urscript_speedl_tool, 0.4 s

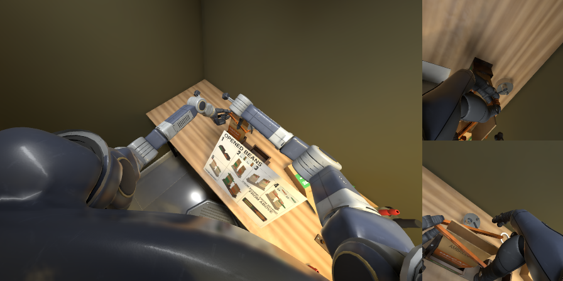R 184 601 455, 0 100 0, 73 0 68, 96, tips 15 -12 123, 24 106 124, 7 106 125, -10 40 66, -21 39 59. L 96 616 523, 91 21 36, 21 -98 5, 8, tips 15 -38 125, 22 -62 128, 4 -61 128, -10 -40 66, -22 -39 59. Base. Head 17 61. Camera 1621, 0 87 49, 100 0 0

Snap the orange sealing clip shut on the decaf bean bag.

speedl(in_tool([-0.001, -0.002, 0.037, 0.00, 0.00, 0.00]), a=5) # right
rq_move(0) # right
set_thumb([0.000, 0.000, 0.000]) # right
set_index([0.000, 0.000, 0.000]) # right
set_middle([0.000, 0.000, 0.000]) # right
set_ring([0.000, 0.000, 0.000]) # right
set_little([0.000, 0.000, 0.000]) # right
speedl(in_tool([-0.001, -0.001, 0.004, 0.01, 0.11, -0.03]), a=5) # left
rq_move(255) # left
set_thumb([0.000, 0.000, 0.000]) # left
set_index([0.000, 0.000, 0.000]) # left
set_middle([0.000, 0.000, 0.000]) # left
set_ring([0.000, 0.000, 0.000]) # left
set_little([0.000, 0.000, 0.000]) # left
set_base([0.000, 0.000, 0.000])
set_head([0.00, 0.00])
